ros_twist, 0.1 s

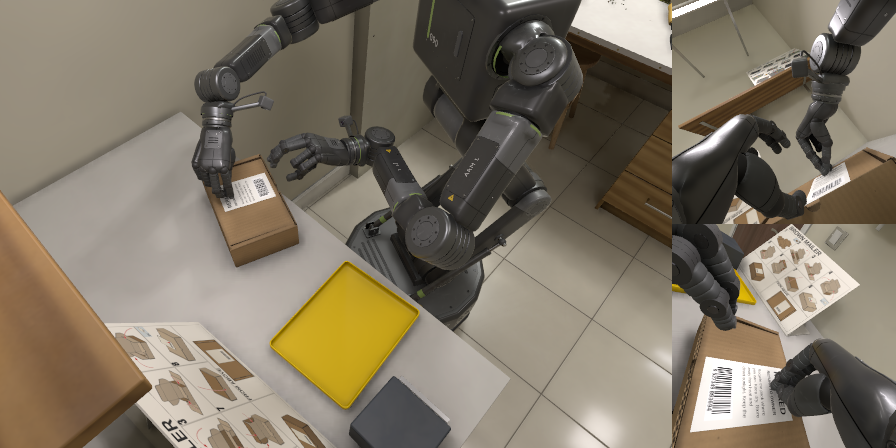R 578 48 913, 9 23 -97, 36 90 24, 0, tips 15 49 121, 24 50 125, 5 47 123, -10 43 55, -22 43 50. L 454 59 956, 90 8 -43, -43 -4 -90, 58, tips 17 -7 122, 24 -80 125, 6 -80 125, -10 -40 66, -22 -39 59. Base. Camera 572 712 1664, -20 -55 -81, -94 34 1

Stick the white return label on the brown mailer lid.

right_twist: {linear: {x: -0.094, y: -0.009, z: 0.000}, angular: {x: 0.00, y: 0.00, z: 0.00}}
right_gripper: {position: 0.000}
right_thumb: {thumb_x: -0.007, thumb_y: -0.076, thumb_z: 0.029}
right_index: {index_x: 0.014, index_y: 0.037, index_z: 0.012}
right_middle: {middle_x: -0.002, middle_y: 0.039, middle_z: 0.021}
right_ring: {ring_x: 0.000, ring_y: 0.000, ring_z: 0.000}
right_little: {little_x: 0.000, little_y: 0.000, little_z: 0.000}
left_twist: {linear: {x: -0.110, y: 0.135, z: 0.086}, angular: {x: 0.00, y: 0.00, z: 0.00}}
left_gripper: {position: 0.053}
left_thumb: {thumb_x: -0.006, thumb_y: -0.019, thumb_z: 0.005}
left_index: {index_x: 0.000, index_y: 0.000, index_z: 0.000}
left_middle: {middle_x: 0.000, middle_y: 0.000, middle_z: 0.000}
left_ring: {ring_x: 0.000, ring_y: 0.000, ring_z: 0.000}
left_little: {little_x: 0.000, little_y: 0.000, little_z: 0.000}
cmd_vel: {linear: {x: 0.000, y: 0.000}, angular: {z: 0.00}}
